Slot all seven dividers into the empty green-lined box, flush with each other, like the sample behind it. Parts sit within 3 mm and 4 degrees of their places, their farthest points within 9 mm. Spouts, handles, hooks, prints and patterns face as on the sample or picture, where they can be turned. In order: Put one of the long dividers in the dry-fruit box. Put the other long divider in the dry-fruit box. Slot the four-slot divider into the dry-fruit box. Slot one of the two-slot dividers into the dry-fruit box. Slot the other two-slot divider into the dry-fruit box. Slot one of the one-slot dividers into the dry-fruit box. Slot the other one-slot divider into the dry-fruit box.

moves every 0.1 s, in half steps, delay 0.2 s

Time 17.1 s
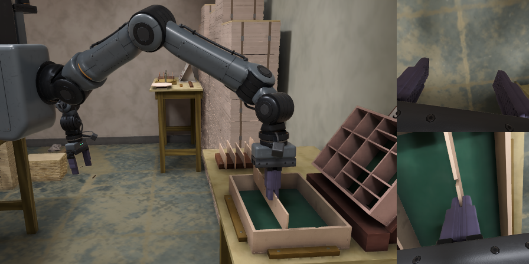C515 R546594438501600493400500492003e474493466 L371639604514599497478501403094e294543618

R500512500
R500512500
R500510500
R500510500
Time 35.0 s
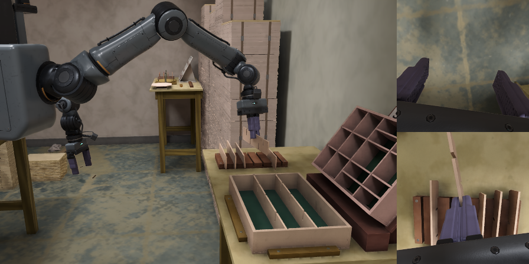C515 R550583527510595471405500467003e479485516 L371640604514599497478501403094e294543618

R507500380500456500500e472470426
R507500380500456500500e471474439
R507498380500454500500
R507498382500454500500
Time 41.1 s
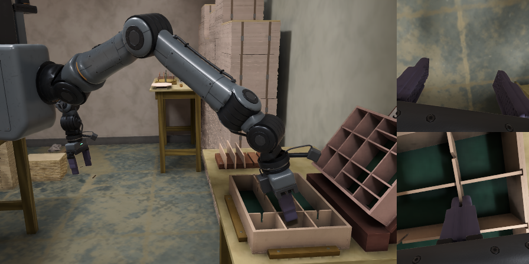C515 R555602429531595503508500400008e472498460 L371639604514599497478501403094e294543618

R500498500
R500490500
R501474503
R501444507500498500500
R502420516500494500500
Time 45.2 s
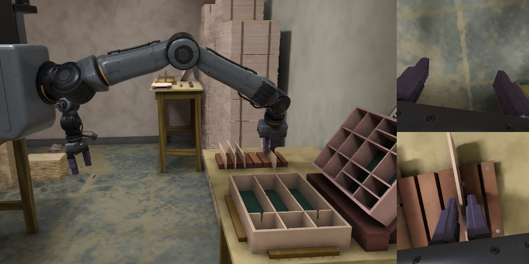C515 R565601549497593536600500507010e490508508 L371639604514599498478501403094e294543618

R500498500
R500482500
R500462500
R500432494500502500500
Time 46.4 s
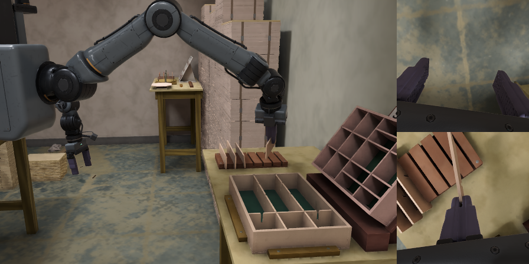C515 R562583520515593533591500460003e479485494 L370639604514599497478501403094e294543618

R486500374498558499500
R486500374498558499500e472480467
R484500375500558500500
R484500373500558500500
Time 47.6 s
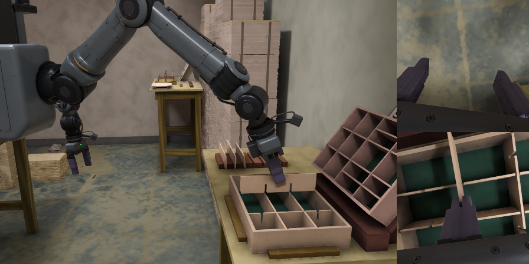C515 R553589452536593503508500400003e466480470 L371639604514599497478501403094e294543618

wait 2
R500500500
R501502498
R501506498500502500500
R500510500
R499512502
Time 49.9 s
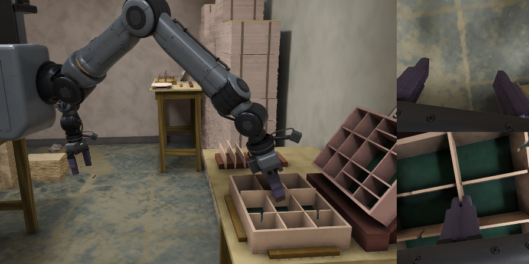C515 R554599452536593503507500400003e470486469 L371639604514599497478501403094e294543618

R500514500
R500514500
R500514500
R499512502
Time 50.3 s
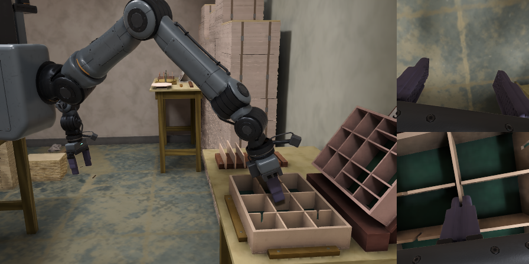C515 R554602452536593503508500400003e471487468 L371639604514599497478501403094e294543618

R499512502
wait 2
R498500499
hold
R500502500
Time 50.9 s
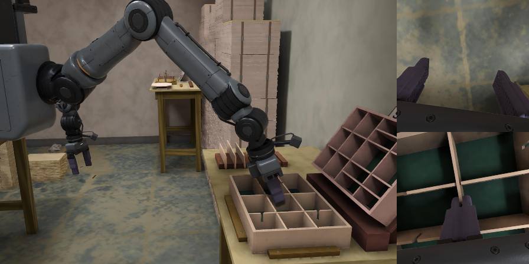C515 R554602452536593503508500400003e471488468 L371640604514599497478501403094e294543618

hold
R500500500
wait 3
R500500500500500500513
hold
hold
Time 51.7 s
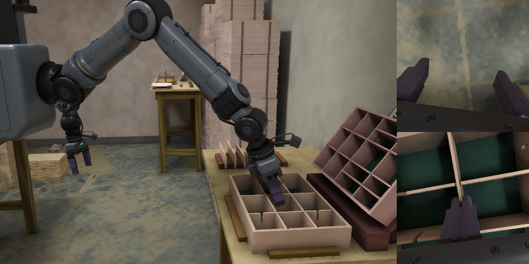C515 R554602452536593503508500400003e471488468 L371639604514599497478501403094e294543618

hold
hold
R500490500
R502476501
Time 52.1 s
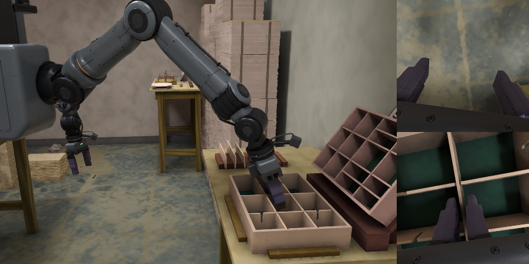C515 R554602452536593503508500400016e471488468 L371639604514599497478501403094e294543618

R499446508500496500500
R496416520500492500500
R489426554500476500500
R479460599499456502500
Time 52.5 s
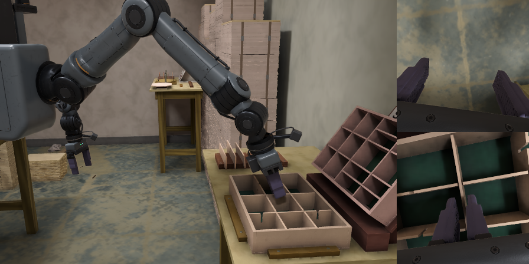C515 R553596453536593504509500400016e469484469 L371639604514599497478501403094e294543618

R473486625499444502500
R472496629499442502500
R473500627499442502500
R473500627502442501500
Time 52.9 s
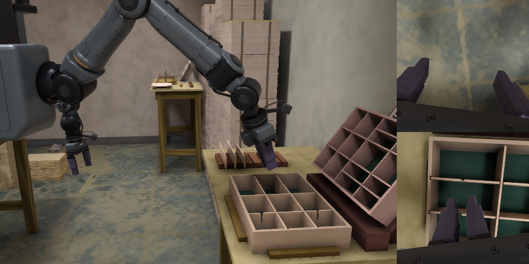C515 R550585472533593513537500407016e464474476 L371639604514599498478501403094e294543618

R470500628502442501500
R469500625499442502500
R471500626499442502500
R471500626500444500500
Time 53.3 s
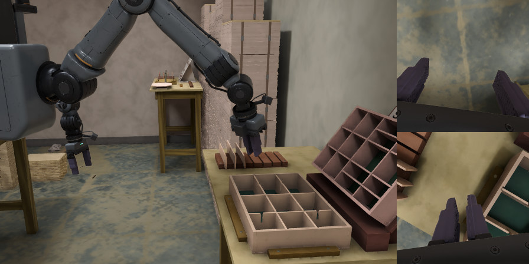C515 R543585500524594526574500433016e465471485 L371639604514599498478501403094e294543618

R471500626500444500500
R470502624500442500500
R472508614500446500500
R476516598499454502500
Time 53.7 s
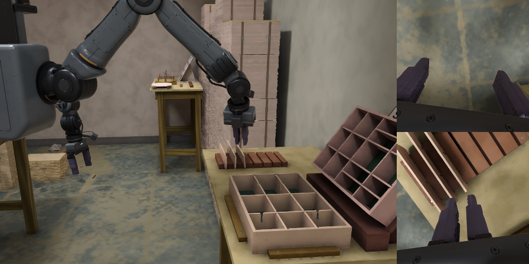C515 R537585529510594532596500471016e467471496 L371639604514599498478501403094e294543618

R485522565500470500500
R492528531500486500500
R496522509502494501500
hold
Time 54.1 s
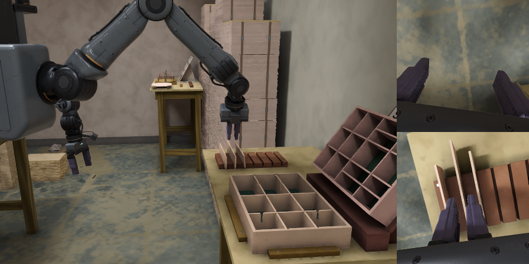C515 R531589550498594533600500506016e472475507 L371639605514599498478501403094e294543618

hold
hold
R500514500e504506510
R500530500
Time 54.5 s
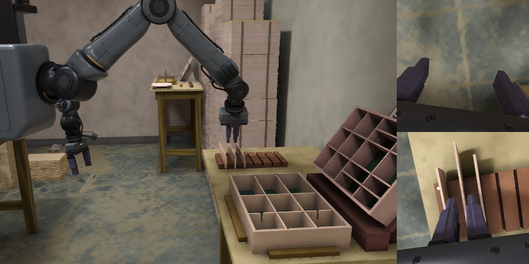C515 R531591551497594534600500508016e473476506 L371639604514599497478501403094e294543618

R500536500
R500536500500502500500
R502530501
R500526500500500500484
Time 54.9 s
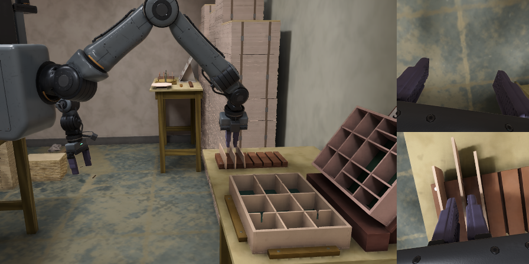C515 R531597551497594534600500507016e476480508 L371639604514599497478501403094e294543618

R500514500
hold
hold
hold
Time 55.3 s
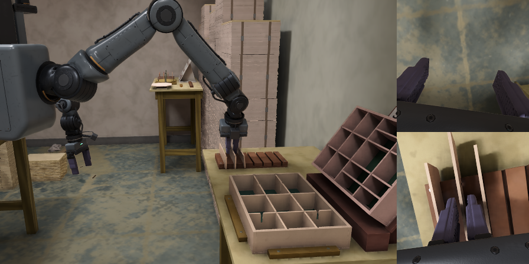C515 R531602551498594534600500507016e478482509 L371639604514599498478501403094e294543618

hold
R500496500
R500480500
R501460498
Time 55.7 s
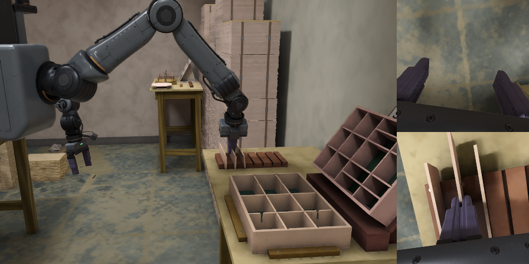C515 R531601551498594534600500507003e478482509 L371639604514599497478501403094e294543618

R503432493500504500500
R506414479500512500500
R518434440498534499500
R529466402499556502500
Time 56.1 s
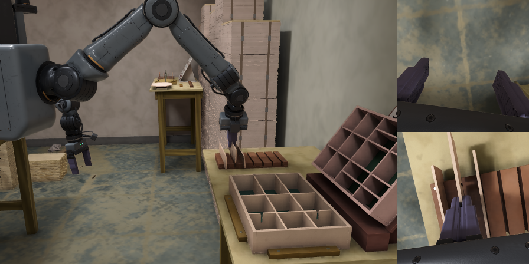C515 R531593550498594534600500506003e474477507 L371639604514599497478501403094e294543618

R533488382501566503500
R532498377500568500500
R534500378498570499500e484492459
R534500378498570499500e488496465
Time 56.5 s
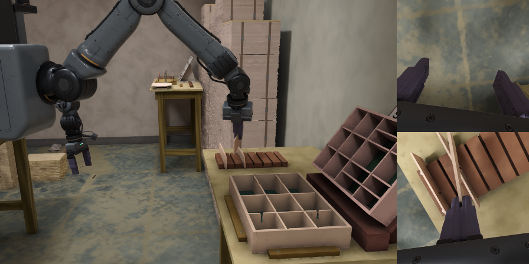C515 R537583531510594533595501469003e467470496 L371639604514599497478501403094e294543618

R535500376498568499500e491502464
R534500373500568500500e493506465
R531500375500570500500
R530502378498568499500
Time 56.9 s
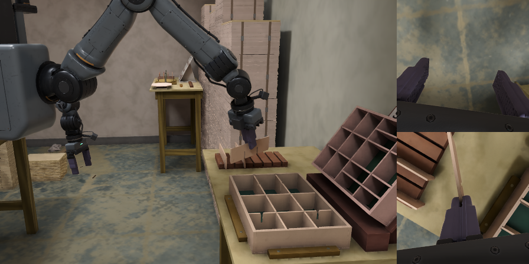C515 R544583504525594522566500425003e464470487 L371639604514599497478501403094e294543618

R525510394498560499500
R521518411498548499500
R513528447498528499500
R506530479500512500500
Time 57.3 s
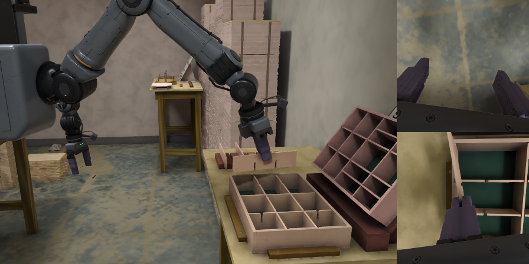C515 R550584478533594507521500402003e464473480 L371639604514599497478501403094e294543618

R501520496500504500500
hold
hold
hold
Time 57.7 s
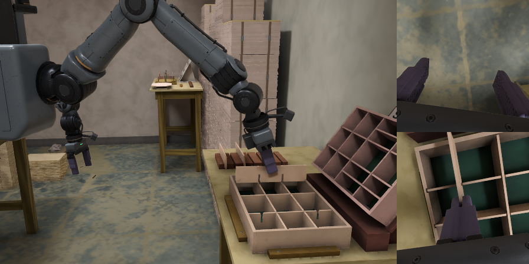C515 R552589470534594502507500400003e467477477 L371639604514599497478501403094e294543618

R500500500
hold
R500504500
R500508500
R500512500
R500512500
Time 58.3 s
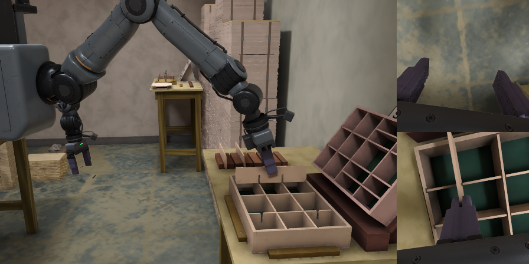C515 R552590470534594502507500400003e467477477 L371639604514599497478501403094e294543618

R500512500
R500512500
R500512500
R500512500
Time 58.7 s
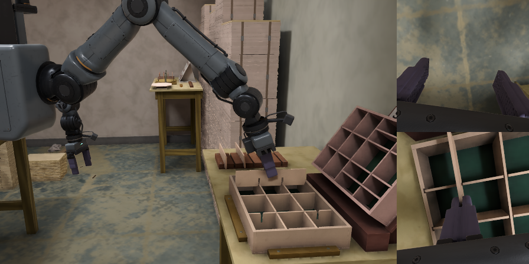C515 R552593470533594502507500400003e469478477 L371639604514599497478501403094e294543618

R500514500
R500514500
R500512500
R500512500
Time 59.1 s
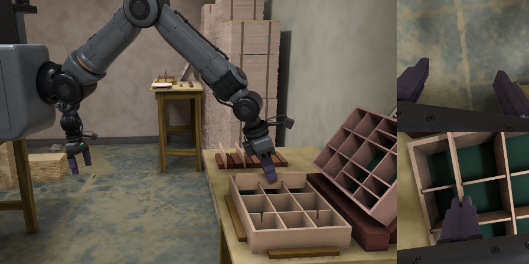C515 R552595470533594502507500400003e469479477 L371639604514599497478501403094e294543618

R500512500
R500512500
R500514500
R500514500
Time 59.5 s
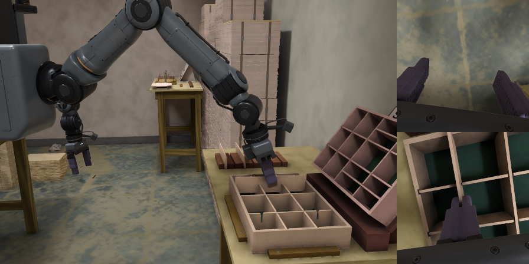C515 R552597470533594502507500400003e470481477 L371639604514599497478501403094e294543618

R500512500
R500512500
R500512500500498500500
R500512500
